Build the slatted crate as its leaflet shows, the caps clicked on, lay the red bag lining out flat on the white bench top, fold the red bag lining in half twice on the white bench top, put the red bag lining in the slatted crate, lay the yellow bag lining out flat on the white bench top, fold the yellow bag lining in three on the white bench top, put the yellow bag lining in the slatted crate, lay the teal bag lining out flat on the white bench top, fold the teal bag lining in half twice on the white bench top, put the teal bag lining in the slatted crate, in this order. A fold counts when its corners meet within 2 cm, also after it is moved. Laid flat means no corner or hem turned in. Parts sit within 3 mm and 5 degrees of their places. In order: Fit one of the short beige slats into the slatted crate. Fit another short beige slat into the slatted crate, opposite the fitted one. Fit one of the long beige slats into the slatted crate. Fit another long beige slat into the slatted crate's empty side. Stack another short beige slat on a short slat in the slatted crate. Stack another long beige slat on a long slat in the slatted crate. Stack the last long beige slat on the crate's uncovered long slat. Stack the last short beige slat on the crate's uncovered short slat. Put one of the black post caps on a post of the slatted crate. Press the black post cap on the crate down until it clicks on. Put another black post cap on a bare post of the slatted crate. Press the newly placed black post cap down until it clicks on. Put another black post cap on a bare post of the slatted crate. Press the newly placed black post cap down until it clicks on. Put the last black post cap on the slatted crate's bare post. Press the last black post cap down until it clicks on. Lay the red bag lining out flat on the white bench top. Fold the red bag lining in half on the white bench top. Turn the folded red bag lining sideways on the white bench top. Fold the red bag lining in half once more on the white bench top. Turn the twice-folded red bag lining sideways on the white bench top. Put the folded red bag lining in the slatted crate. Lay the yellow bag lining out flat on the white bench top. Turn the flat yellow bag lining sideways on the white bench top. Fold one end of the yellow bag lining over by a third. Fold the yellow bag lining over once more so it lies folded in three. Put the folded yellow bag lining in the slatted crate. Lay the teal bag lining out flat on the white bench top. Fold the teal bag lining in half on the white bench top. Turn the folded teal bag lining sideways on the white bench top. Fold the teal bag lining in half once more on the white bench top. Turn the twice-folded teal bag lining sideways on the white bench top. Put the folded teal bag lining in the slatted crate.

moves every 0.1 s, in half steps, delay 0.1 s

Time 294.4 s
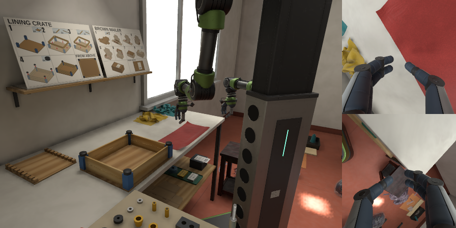C517 R603616626487593535468463587024t500479646i512520647m488520647e637546542 L517616591487593535533538413024t500521645i512480646m488480646e537547503

R457498483498508499500 L488498468496478499500
R436498476496510501500 L481498456495466496500
R412498468494516500500 L474498439493454496500
R390498463492518499500 L469500422492442497500
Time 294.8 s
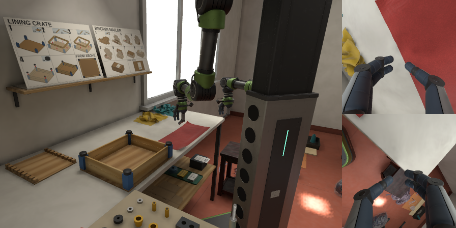C517 R594616623489594534473465590024t500479646i512520647m488520647e635545544 L514616585483594530547535419024t500521645i512480646m488480646e538548499

R373498457492522499500 L463500411492434499500
R366500452492524499500 L461500404494430500500
R366504452492524499500 L459498402495426503500
R374510455492522499500 L459498402496426505500
